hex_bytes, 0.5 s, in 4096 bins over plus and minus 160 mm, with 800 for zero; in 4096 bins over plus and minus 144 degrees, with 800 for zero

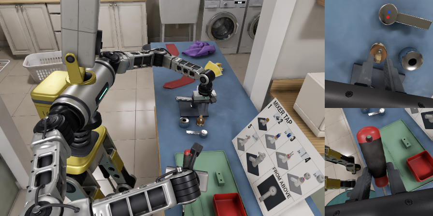R 75 609 453, 13 71 69, 98 -1 -18, 29. L 208 786 973, 0 100 0, -100 0 -7, 20. Base. Camera 882, 0 62 79, 100 0 0

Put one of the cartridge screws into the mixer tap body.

800800800800800800D328727FEA1C7FF8007E3D16800800800
